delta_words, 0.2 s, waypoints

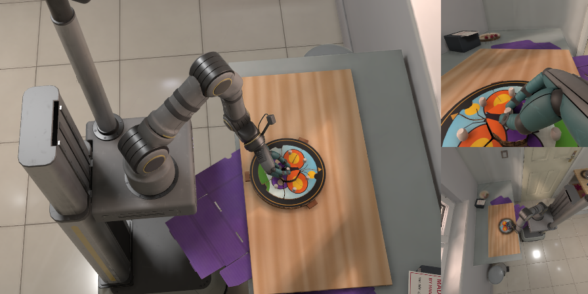R 144 1685 757, 76 65 -3, -4 0 -100, 2, tips 13 27 104, 13 48 106, 5 36 60. Base. Camera 2503, -3 90 44, 100 3 0

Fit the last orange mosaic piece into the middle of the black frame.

R right 2 down 1 tipnear 1 close 2t500504499i500497499m500500501 B500500500
